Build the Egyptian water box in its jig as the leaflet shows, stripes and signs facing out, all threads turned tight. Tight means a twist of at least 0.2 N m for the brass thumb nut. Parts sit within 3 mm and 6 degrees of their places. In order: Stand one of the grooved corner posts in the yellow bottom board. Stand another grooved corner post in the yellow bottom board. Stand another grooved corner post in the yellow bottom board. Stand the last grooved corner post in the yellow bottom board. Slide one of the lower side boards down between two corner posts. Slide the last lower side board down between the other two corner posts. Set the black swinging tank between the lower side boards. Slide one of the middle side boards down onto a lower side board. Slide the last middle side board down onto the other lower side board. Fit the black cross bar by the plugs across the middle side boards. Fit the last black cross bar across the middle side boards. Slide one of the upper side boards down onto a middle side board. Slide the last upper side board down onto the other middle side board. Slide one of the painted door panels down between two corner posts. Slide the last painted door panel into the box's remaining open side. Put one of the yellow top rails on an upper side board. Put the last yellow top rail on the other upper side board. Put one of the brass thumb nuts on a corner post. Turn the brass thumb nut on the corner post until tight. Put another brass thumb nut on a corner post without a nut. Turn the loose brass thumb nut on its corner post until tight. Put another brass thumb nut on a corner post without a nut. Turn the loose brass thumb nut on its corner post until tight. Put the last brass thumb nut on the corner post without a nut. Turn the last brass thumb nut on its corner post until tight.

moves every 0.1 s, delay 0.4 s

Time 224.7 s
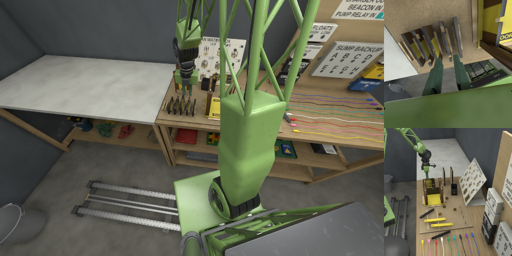C554 R488623394501600500599499486024e515471326

hold
R500500500
hold
hold
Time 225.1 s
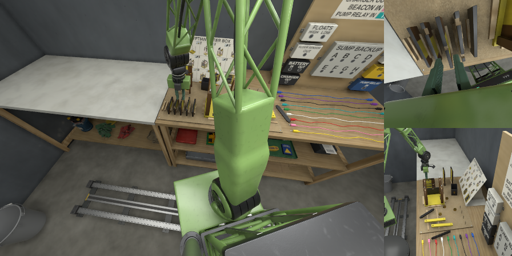C554 R482629393500600500599500486024e511473331

hold
R500505500
R501512500
R501519500
R501522500
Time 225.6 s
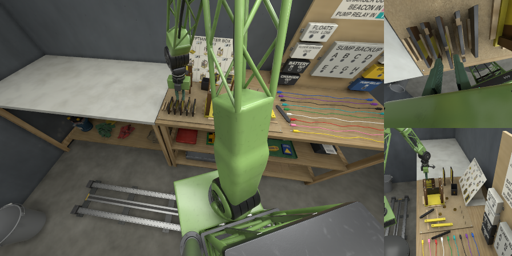C554 R482629393500600500599500486024e510473331

R500519500
R500513500
R500506500
hold
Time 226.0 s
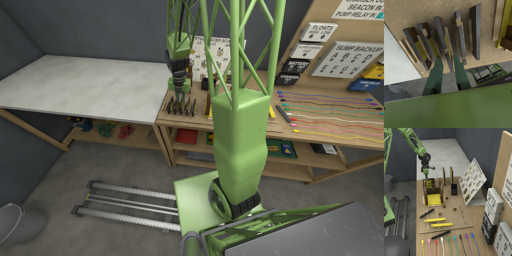C554 R482635393500600500599500486024e508476337

hold
R500500499500500500476
hold
R500500500
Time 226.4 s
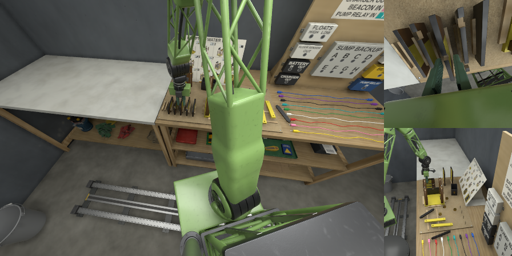C554 R482640394500600500599500486024e507477340

hold
hold
hold
hold
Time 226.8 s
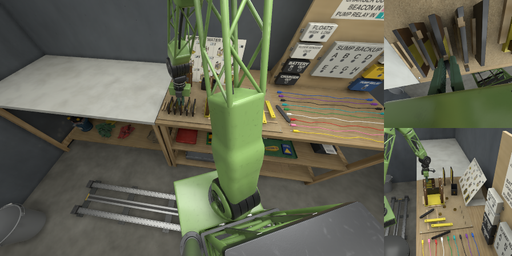C554 R482640393500600500599500486009e507477340

hold
R500494500
R500487500
R500477500
R500470500
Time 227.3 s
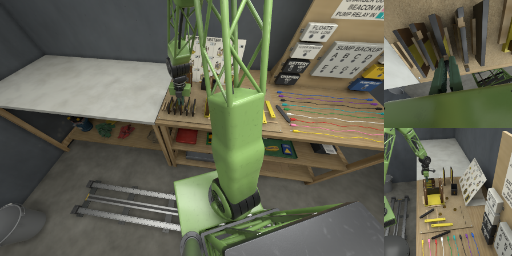C554 R482640393500600500599500486008e507477340

R500466500
R500467500
R500475501
R500484500
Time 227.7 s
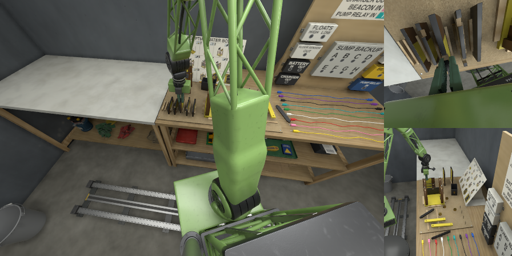C554 R482631393500600500599500486008e510474332

R499492501
R500497500
hold
hold
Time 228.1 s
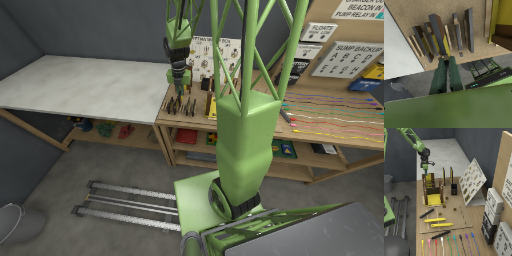C554 R482620393500600500599500486008e514470324

B500500499
B500500489
B500500475
B500500466
B500500471
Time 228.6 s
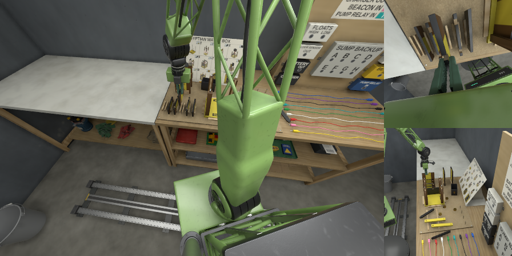C554 R482619393500600500599500486008e514470323

B500500486
hold
hold
hold
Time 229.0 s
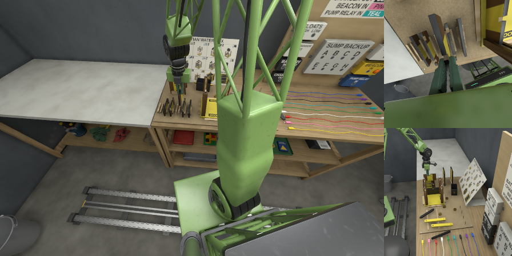C554 R482619393500600500599500486008e515470323

hold
R500491500
R500480500
R501466499
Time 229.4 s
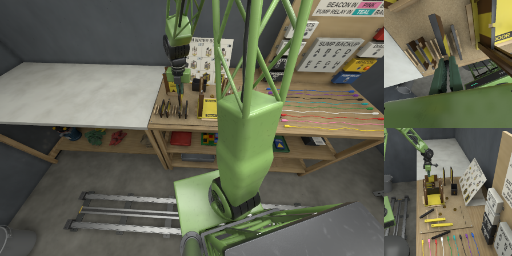C554 R482619393500600500599500486008e514470323

R503455500
R511449499
R520451500500499500500
R533460500
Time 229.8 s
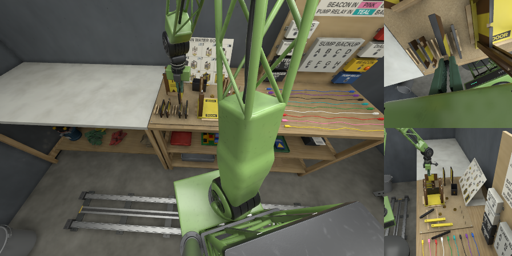C554 R483614393500600500599500486008e517468317

R544470498500498500500
R551482498
R555491498500498499500
R556497499
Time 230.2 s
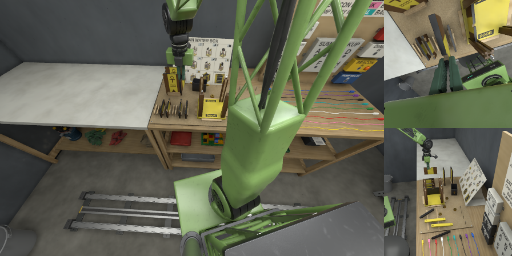C554 R489593393500600500599500487008e526464303

R557499498500498499500
R557499498500498499500
R556500499500498499500
R553504499500498499500
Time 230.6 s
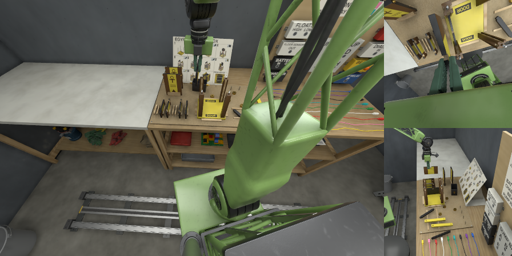C554 R508586392499600500599501489008e532462296

R547509499500498499500
R530515499
R513518499
R503513500
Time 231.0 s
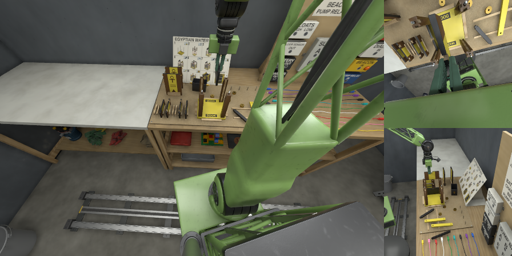C554 R535585391499600500600501492008e538462293

hold
R500500500
hold
hold
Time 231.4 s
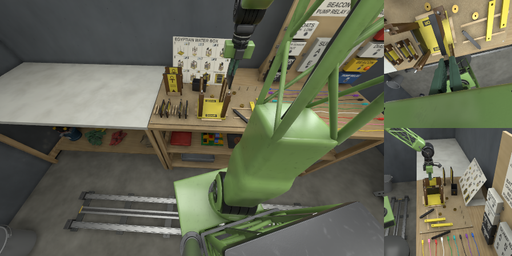C554 R546591391500600500600500493008e539462296

hold
hold
R500505500
R500510500
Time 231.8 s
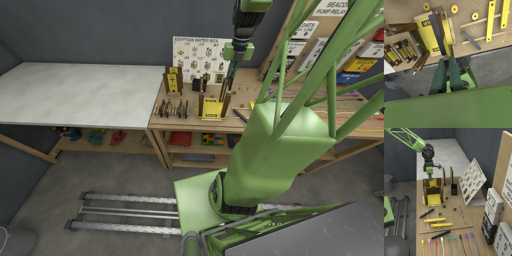C554 R546592391500600500600500493008e539462296

R500511500
R500509500
R500508500
R500507500
R500504500
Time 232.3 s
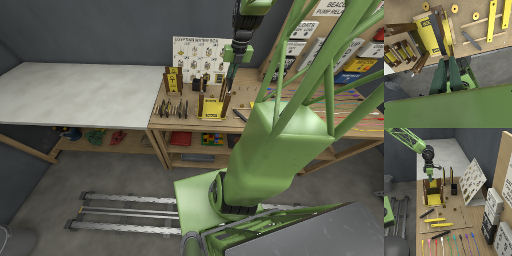C554 R546595391500600500600500493008e540463298

hold
hold
hold
hold
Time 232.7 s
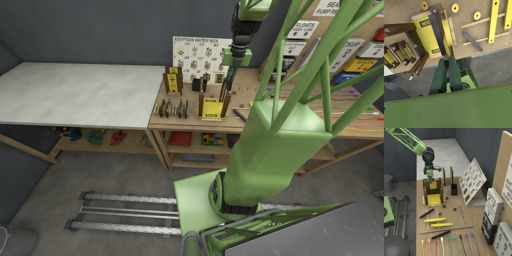C554 R546598391500600500600500493008e540463300

R500507500
R500516500
R500528500
R500535500
R500540500
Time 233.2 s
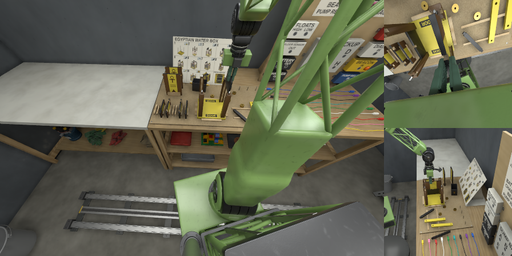C554 R546598391500600500600500493008e540463301

R500541500
R500541500
R500540500
R500537500
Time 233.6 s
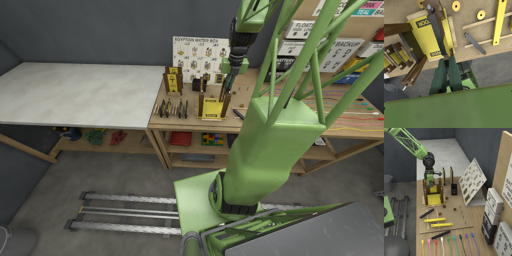C554 R546611391500600500600500493008e541465313

R500532500
R500522500
R500513500
hold
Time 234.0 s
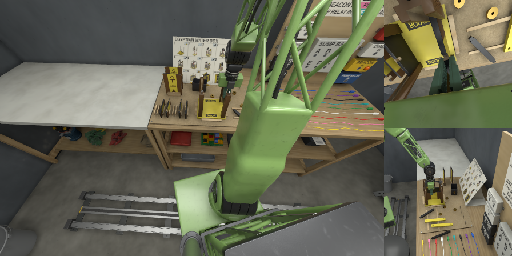C554 R546629391500600500600500493008e542470329

hold
hold
hold
R500502500
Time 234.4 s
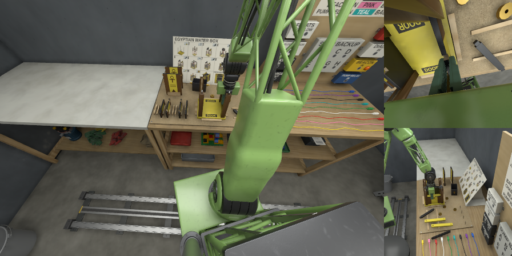C554 R546637391500600500600500493008e542473335

hold
hold
R500502500500500500513
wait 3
R500495500
